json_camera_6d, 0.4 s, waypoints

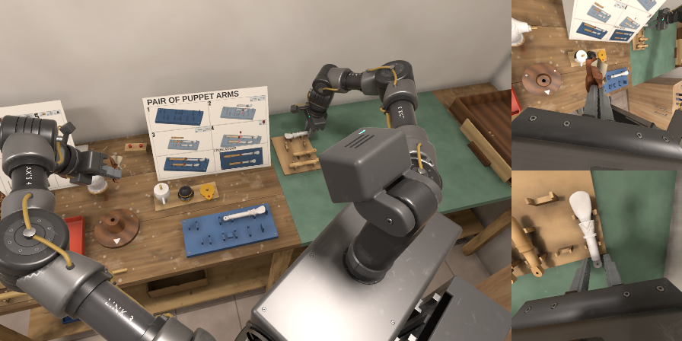R 214 -157 1398, -8 50 86, -24 -85 47, 26. L -362 9 895, 44 23 87, 90 -12 -42, 2. Base. Camera 1047, 5 -60 -80
{"right": {"position": [0.214, -0.157, 1.398], "rotation": [-0.967, 0.171, -0.191, -0.243, -0.846, 0.474], "gripper": 0.026}, "left": {"position": [-0.362, 0.009, 0.895], "rotation": [-0.005, -0.967, 0.256, 0.900, -0.116, -0.419], "gripper": 0.002}, "base": [0.000, 0.000, 0.000]}

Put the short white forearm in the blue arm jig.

{"right": {"position": [0.214, -0.157, 1.398], "rotation": [-0.967, 0.171, -0.191, -0.243, -0.846, 0.474], "gripper": 0.000}, "left": {"position": [-0.362, 0.009, 0.895], "rotation": [-0.006, -0.967, 0.257, 0.900, -0.117, -0.419], "gripper": 0.000}, "base": [0.000, 0.000, 0.000]}
